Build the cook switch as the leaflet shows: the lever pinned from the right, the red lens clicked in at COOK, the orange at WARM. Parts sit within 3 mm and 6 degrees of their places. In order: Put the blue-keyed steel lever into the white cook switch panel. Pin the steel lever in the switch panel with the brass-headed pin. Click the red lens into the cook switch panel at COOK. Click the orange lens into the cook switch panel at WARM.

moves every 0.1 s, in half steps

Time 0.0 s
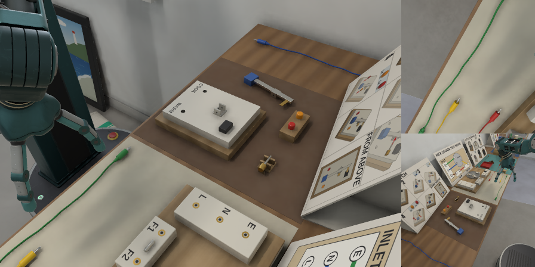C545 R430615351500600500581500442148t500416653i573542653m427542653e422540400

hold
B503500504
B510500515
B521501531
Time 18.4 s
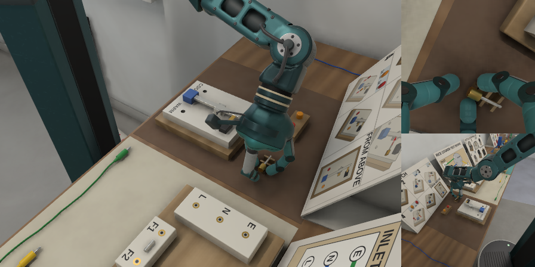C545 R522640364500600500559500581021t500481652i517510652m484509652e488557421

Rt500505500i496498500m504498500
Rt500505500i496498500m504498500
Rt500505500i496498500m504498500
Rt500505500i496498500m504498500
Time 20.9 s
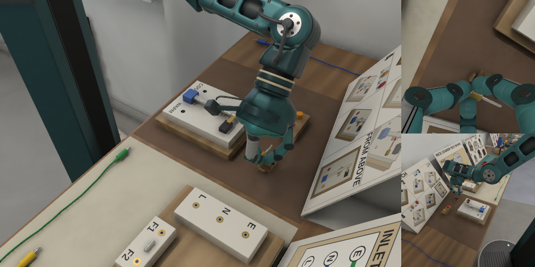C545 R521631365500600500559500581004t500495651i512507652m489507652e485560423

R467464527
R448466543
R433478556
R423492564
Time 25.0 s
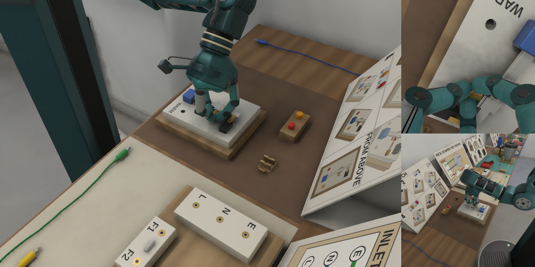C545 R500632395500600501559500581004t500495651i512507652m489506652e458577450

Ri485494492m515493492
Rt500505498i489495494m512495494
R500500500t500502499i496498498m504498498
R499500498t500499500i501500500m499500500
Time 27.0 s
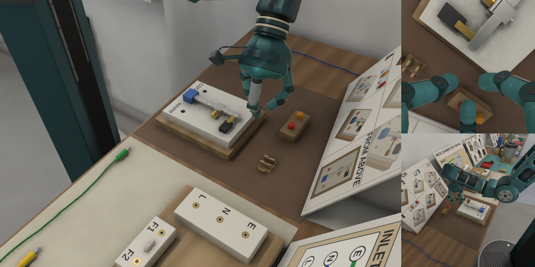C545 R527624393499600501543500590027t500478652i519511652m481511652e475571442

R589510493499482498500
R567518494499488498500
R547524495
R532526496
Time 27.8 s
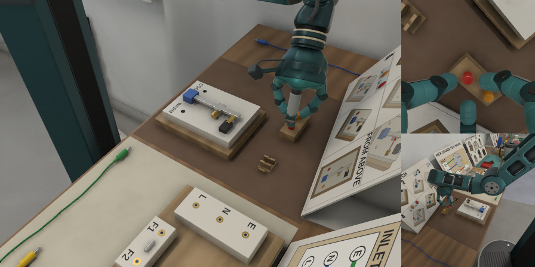C545 R542629392500600500536500593028t500478652i519511652m481511652e489564437

hold
R500512500
R500526500
R500530500
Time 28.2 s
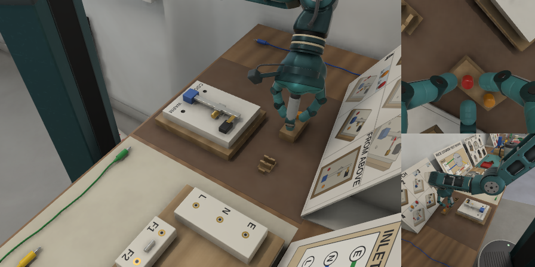C545 R542633392500600500536500593028t500478652i519511652m481511652e490563437

R500524500
R500516500
hold
hold
hold
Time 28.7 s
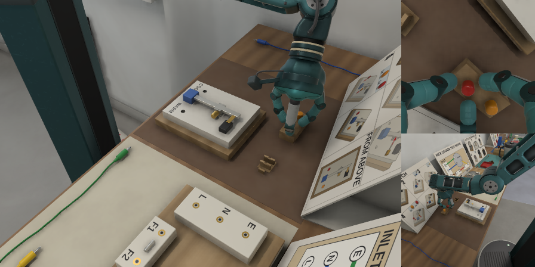C545 R542636391500600500536500593028t500478652i519511652m481511652e491563437

Rt500505500i496498500m503498500
hold
Rt500505500m503498500
Rt500505500i496498500m503498500
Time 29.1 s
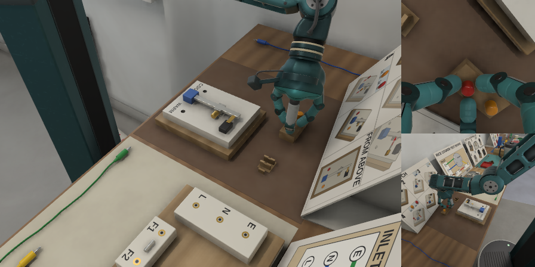C545 R542636391500600500536500593019t500483652i516509652m484509652e490563437

Rt500505500i496498500m503498500
Rt500505500i496498500m503498500
Rt500505500i496498500m504498500
Rt500501500i496498500m504498500
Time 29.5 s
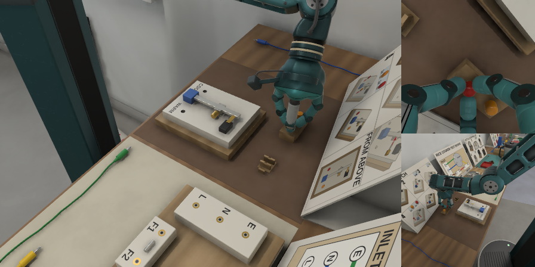C545 R542636391500600500536500593011t500488653i512507653m487508653e490563437

R501492502t500503498i496498498m503498498
R501480502t500507495i491495494m509495494
R500468500t500512493i486492490m514492491
R500464500i486492491
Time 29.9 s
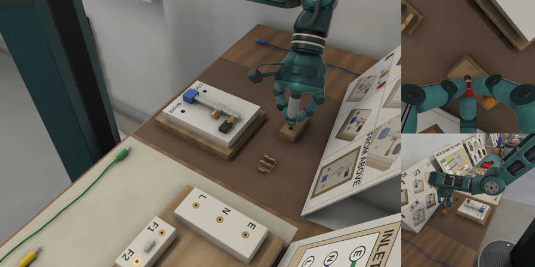C545 R542631392500600500536500593008t500489651i511506651m488507652e490563437

R500470500
Rt500510495
hold
hold
hold
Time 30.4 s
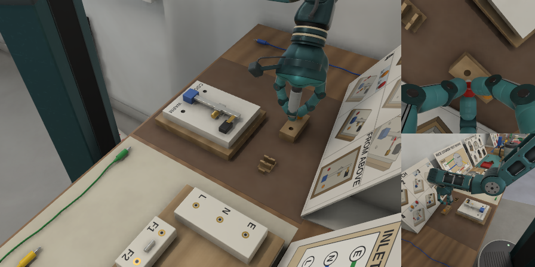C545 R542628392500600500536500593008t500489651i511506651m488507652e489564438

R488486507
R474474516
R454468529500496500500
R438470537500494500500
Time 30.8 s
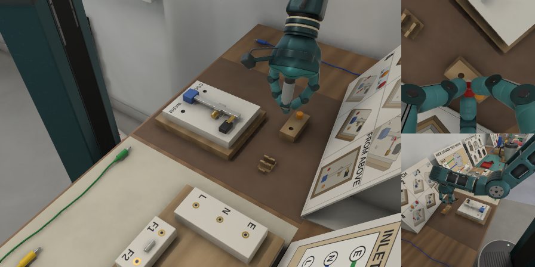C545 R537624395500600500535500594008t500489651i511506651m488507652e484568441

R422480549501488502500
R409492555501484502500
R404500558501480502500
R404502558500480500500
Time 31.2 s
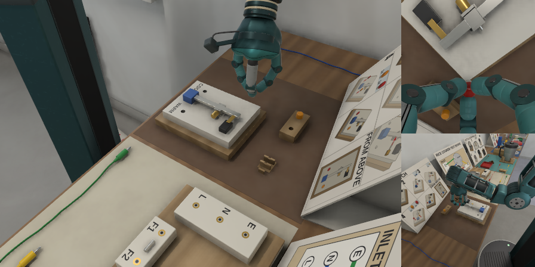C545 R519621405500600500525500597008t500489651i511506651m488507652e465576450

R407502559500482500500
R412504556501482502500
R427514546501486502500
R444524532501490502500
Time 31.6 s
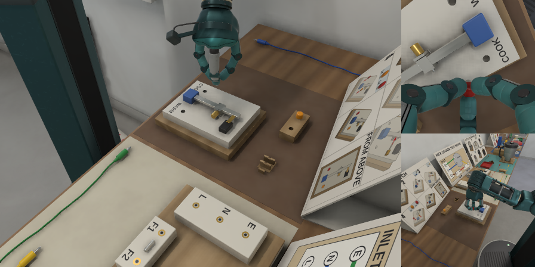C545 R501622416500600500513500599008t500489651i511506651m488507652e444578460

R466530521
R482532512
R492522506
R496510502
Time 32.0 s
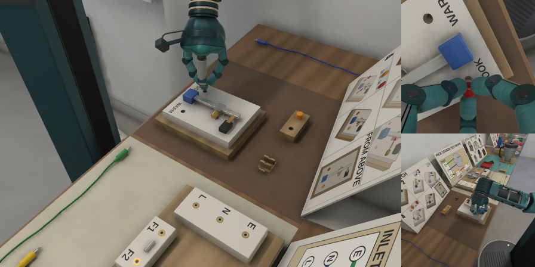C545 R496628419499600500511500599008t500489651i511506651m488507652e437577463

hold
hold
hold
R502504499
R502506499
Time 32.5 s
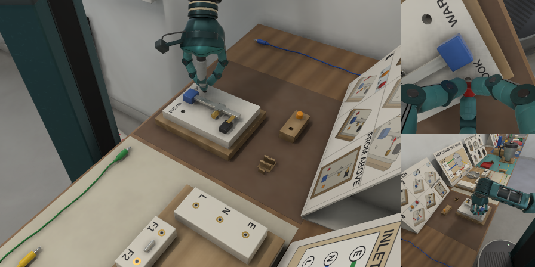C545 R496629419500600500511500599008t500489651i511506651m488507652e437577463

R500506500i487493493m514491492
R500506500
R498506501
hold
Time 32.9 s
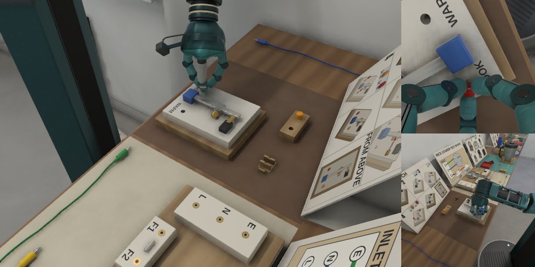C545 R496630419499600500511500599008t500489651i511506652m488507652e437577463

hold
hold
R500504500
R500508500
R500510500
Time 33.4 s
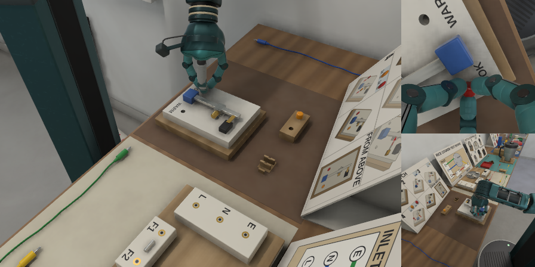C545 R496631419499600500511500599008t500489651i511506652m488507652e437577463

R500508500
R500506500
R500506500
hold
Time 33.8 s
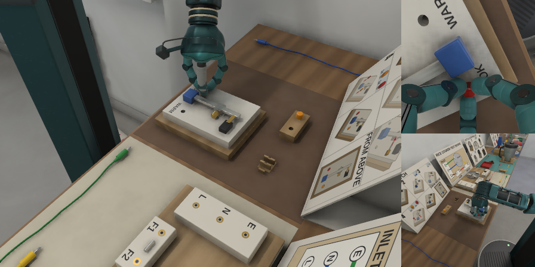C545 R495632419500600500511500599008t500489651i511506652m488507651e437577463

hold
R501500502
R501496502
hold
hold
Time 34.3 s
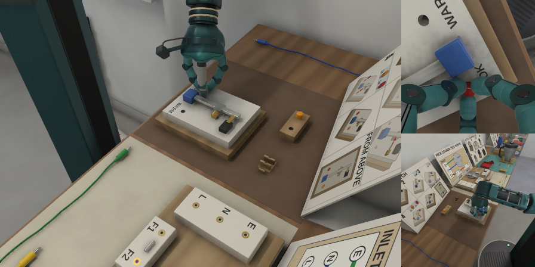C545 R496632419499600500511500599008t500489652i511506652m488507651e437577463

Rt500508496i490494494m510493494
R501500502t500503499i497498498m503498498
Rt500499500i501500500m499500500
Rt500499500i501501500m499501500
Rt500498500i501501500m499501500
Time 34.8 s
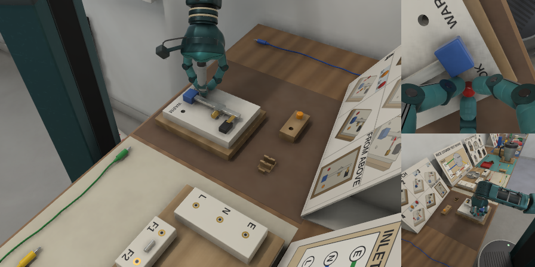C545 R496632419500600500511500599012t500487652i512507652m487508652e437577463

Rt500498500i502501500m498501500
R500500500t500495499i504502500m496502500
Rt500494499i504502500
Rt500496500
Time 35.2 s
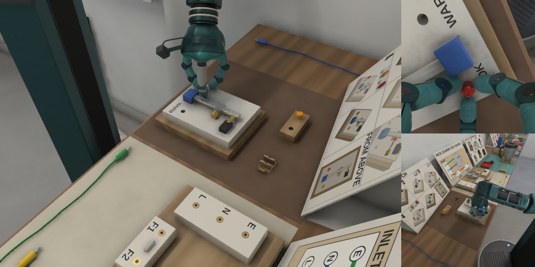C545 R496632419499600500511500599020t500482652i516509652m484509652e437577463

R500498500m499501501
R500484500
R504468498
R526462489499504498500
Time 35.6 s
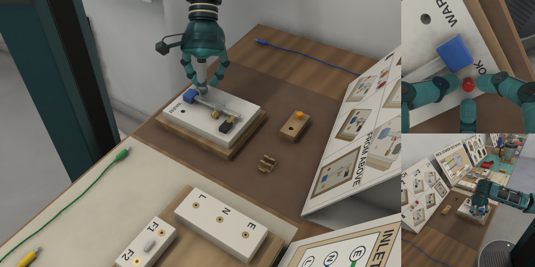C545 R496628419500600500511500599023t500480652i517510652m482510653e438577463

R550464480500508500500t500499501i501501501m499500500
R575478471500512500500
R590492465500514500500t500499500
R596500463500514500500
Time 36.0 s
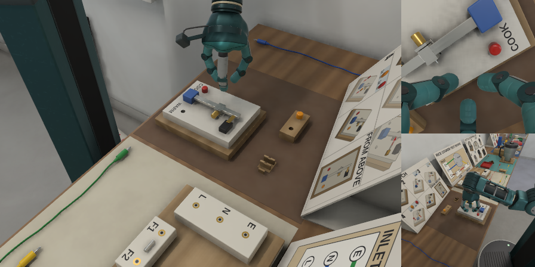C545 R510624414500600500519500598025t500479653i518510653m482511653e453578456

R597500462500516500500t500499500i501501500
R596498463500516500500t500499500
R594498464500514500500t500499500m499501500
R588502465499514498500
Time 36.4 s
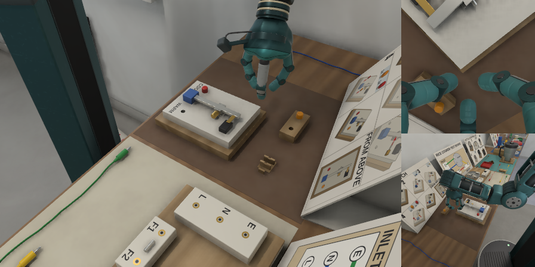C545 R530624406499600500529500596026t500478653i519511653m481511653e474573448

R582506467499512498500
R566512474500508500500
R550518480500506500500
R535524486
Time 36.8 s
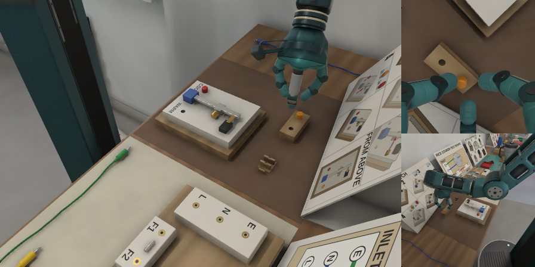C545 R544626401499600500536500593027t500478653i519511653m481511653e490564442

R525524491
R512516496
hold
R500500500
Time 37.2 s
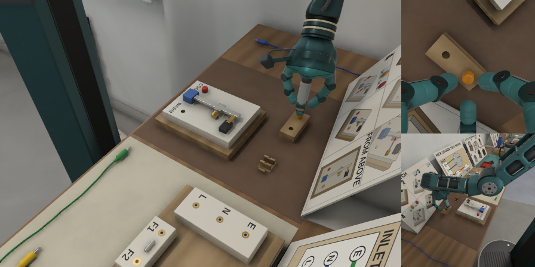C545 R548629399500600500536500593027t500478653i519511653m481511653e494562440

hold
R500502500
R500512500
R500522500
R498528501
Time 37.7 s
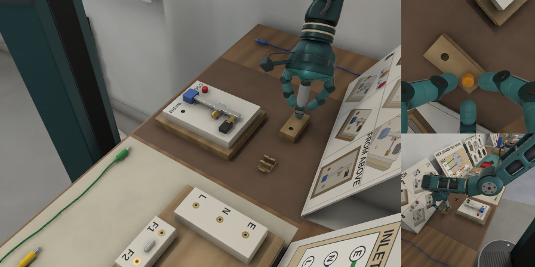C545 R548632399500600500536500593027t500478653i519511653m481511653e494561440

R498526501
R498516501
hold
R500500500
hold
Rt500503500i497498500m503498500
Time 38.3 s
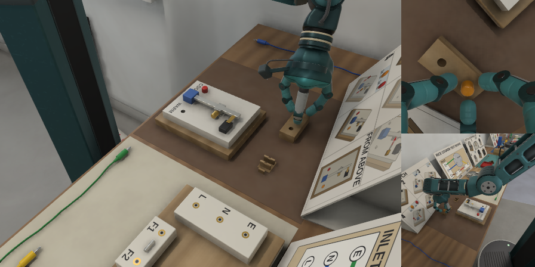C545 R547635400500600500536500593027t500478653i519511653m481511653e495561440

Rt500505500i495497500m505497500
Rt500505500i495497500
Rt500505500i495497500m505497500
Rt500505500i495497500m505497500
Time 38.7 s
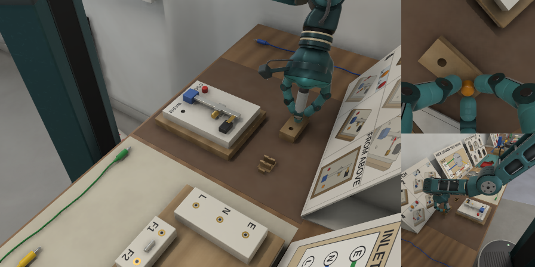C545 R547635400500600500536500593016t500484653i514508653m486508653e495561440

Rt500505500i495497500m505497500
Rt500505500i494497500m505497500
Rt500503498i495497497m505497497
Rt500507496i489494493m511494493
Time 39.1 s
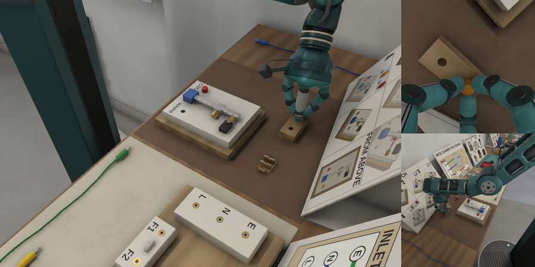C545 R547635400500600500536500593010t500486653i511506654m488507654e495561440

Rt500512493i484491489m516491489
R500498500
R500486500
R500474500
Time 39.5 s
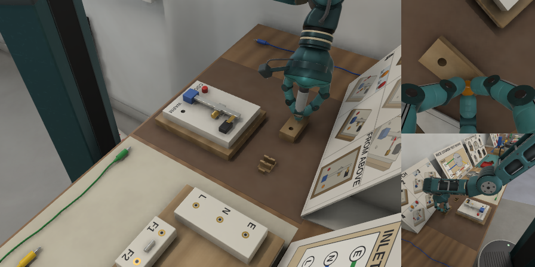C545 R547634400500600500536500593008t500487652i510506653m489506653e494561440

R500466500
R500464500
R500476500
hold
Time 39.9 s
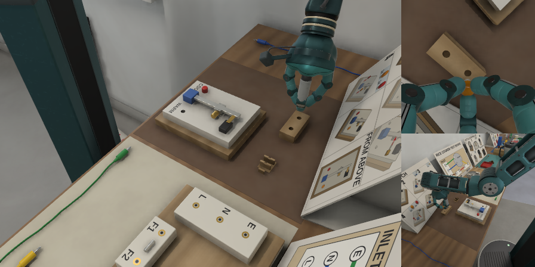C545 R547628400500600500536500593008t500487652i510506653m489506652e493562440

hold
hold
hold
hold
R487488500
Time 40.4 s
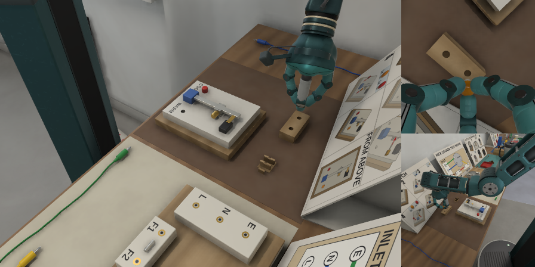C545 R547628400500600500536500593008t500487652i510506653m489506652e493562440

R471476502
R447470503
R429470504
R410480505500500500500
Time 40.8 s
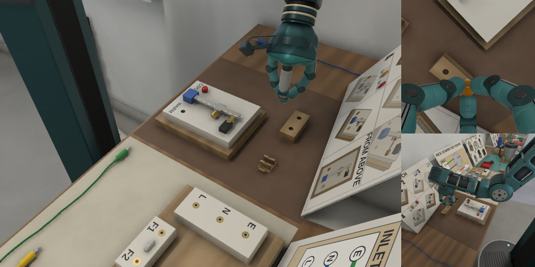C545 R536622400500600500536500593008t500487652i510506653m489506652e484568443

R397492507
R388500507
R388502507
R390502506
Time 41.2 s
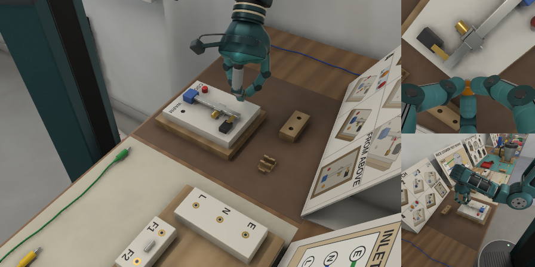C545 R513621401501600500536500593008t500487652i510506653m489506652e465575449

R392500505
R395502506
R399506506
R414514505
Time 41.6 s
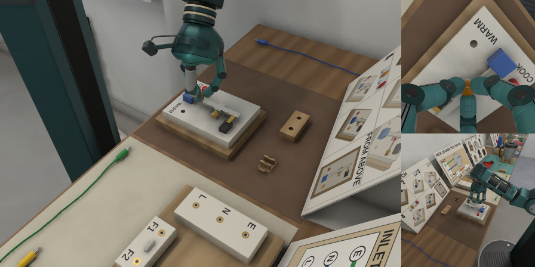C545 R491622402500600500536500593008t500487652i510506653m489506652e448578458

R437520504
R461528503
R478532501
R491522500
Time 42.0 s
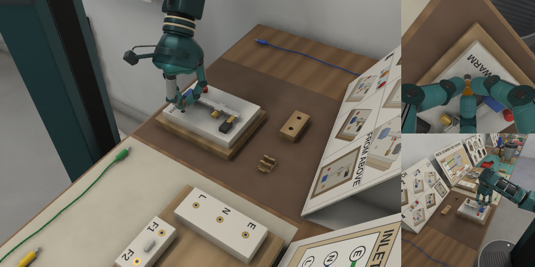C545 R483628403500600500536500593008t500487652i510506653m489506652e442578464

hold
hold
hold
R500502500
R500504500
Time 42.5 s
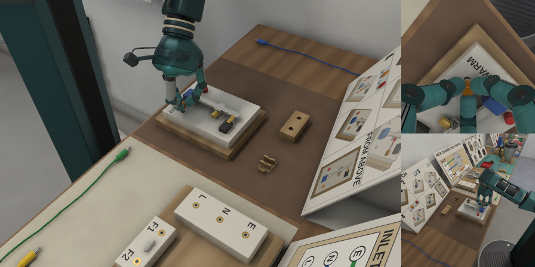C545 R483628403500600500536500593008t500487652i510506653m489506652e441578464

R500504500
R500506500
R500506500
R500506500
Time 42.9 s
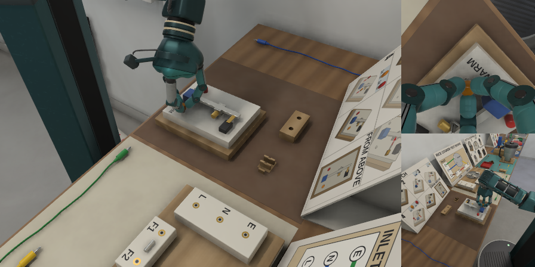C545 R483629403500600500536500593008t500487652i510506653m489506652e441578464

hold
hold
hold
R500504500
R500508500m514490491
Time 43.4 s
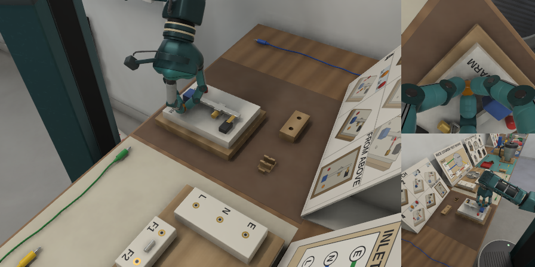C545 R483630403500600500536500593008t500487652i510506653m489506652e441578464

R500508500m514490491
R500508500m514490491
R500506500m514490491
R500506500m514490491
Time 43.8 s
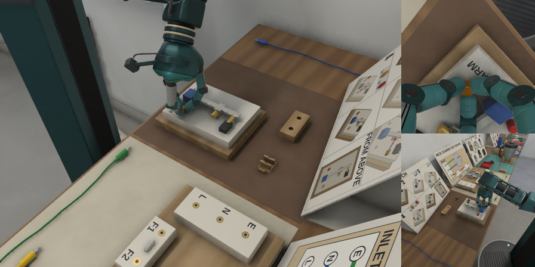C545 R483631403500600500536500593008t500487652i510506653m489506652e441577464

Rm514490491
Rm514490491
Rm514490491
Rm514490491
Rm514490491
R501500502m514490491
R501496502m514490491
Rm514490491
Rm514490491
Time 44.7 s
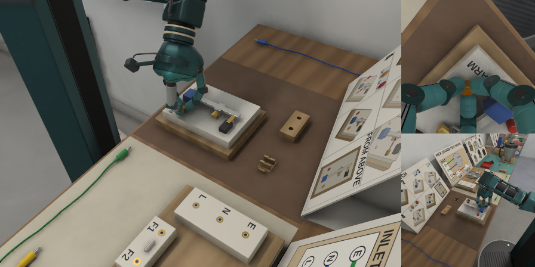C545 R483631403500600500536500593008t500487652i510506653m489506652e441578464

Ri486491491m514490491
Rm514490491
Rt500509495i489493493m511492493
Rt500503499i496498498m504497498
R500500500t500499500i501500500m499500500
Rt500499500m499501500
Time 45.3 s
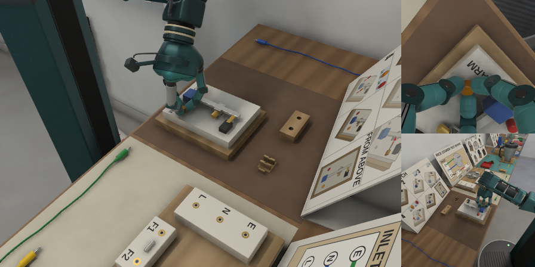C545 R483631403500600500536500593010t500486653i511506653m488507653e441577464

Rt500498500i501501500m499501500
Rt500498500i502501500m498501500
Rt500495499i506504499m495503499
Rt500495500
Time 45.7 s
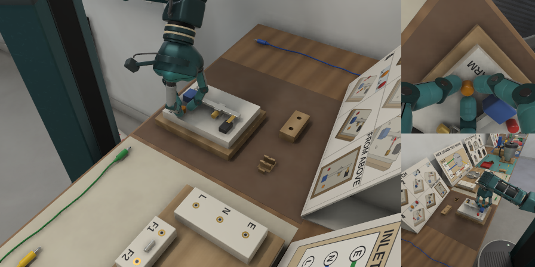C545 R483631403500600500536500593019t500482652i515509652m485509652e441578464

Rt500497500m497502500
R500498500
R500482500
R502464499t500498500i502501500m498501500
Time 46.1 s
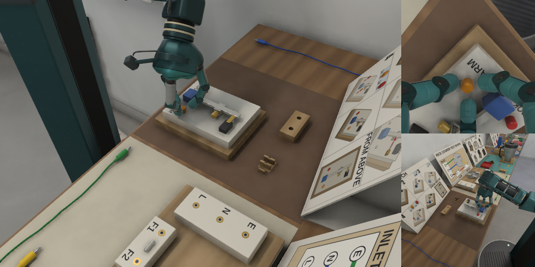C545 R483629403500600500536500593024t500480652i518510652m482510653e441578464

R504458498
R504460498t500497500i502501500m498501500
R504468495t500493500i506504500m494504500
R505474493t500497500i502501500m497501500
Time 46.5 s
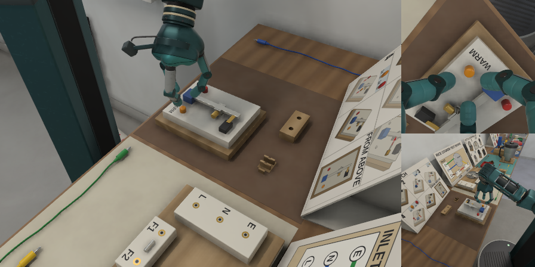C545 R484621402500600500536500593034t500474652i522513652m478513652e443578463

R507476492t500494500i506503500m494504500
R508476494t500498500i503501500m497501500
R508476494t500493500i507504500m493504500
R509476491t500498500i502501500m498501500
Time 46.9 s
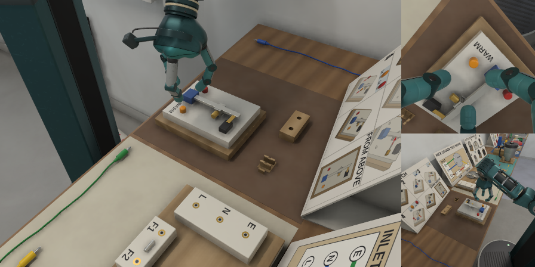C545 R486616400500600500536500593046t500469652i527516652m473516653e445578460

R507476492t500493500i506503500m494503500
R505478493t500489500i509505500m491505500
R504486495t500485500i514508500m487508500
Rt500484500i515509500m485509500
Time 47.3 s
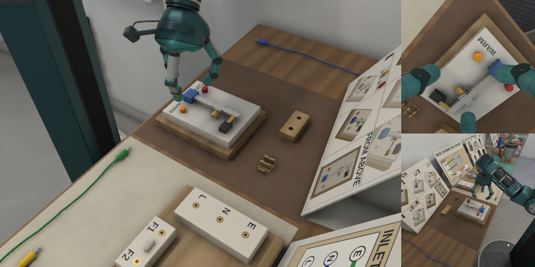C545 R487612399500600500536500593071t500455653i538522652m462522653e448578458

Rt500489500
hold
hold
hold
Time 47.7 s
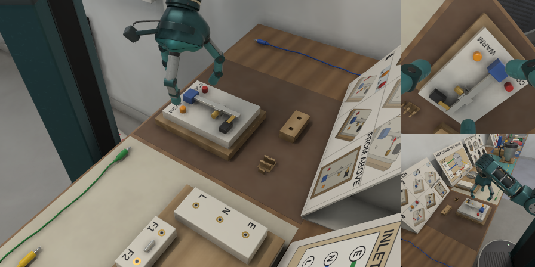C545 R487612399500600500536500593089t500447653i546526652m454526653e448578458

hold
hold
hold
hold
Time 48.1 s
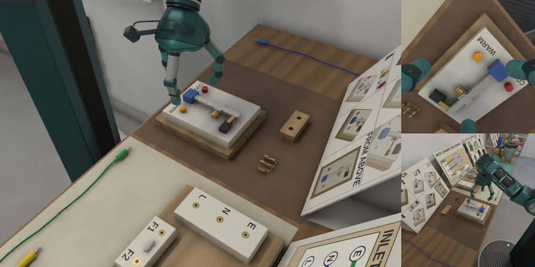C545 R487613399500600500536500593089t500447653i546526652m454527653e448578458

hold
